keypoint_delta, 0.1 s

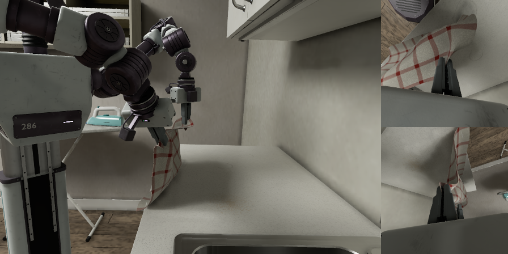R -63 181 627, 25 80 54, -95 11 28, 2. L -11 188 908, 2 100 1, 78 -2 63, 3. Camera 376, 1 21 98, 100 -3 0

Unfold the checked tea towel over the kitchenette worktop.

R531532500504497500513497498 L519532505520497503529501507
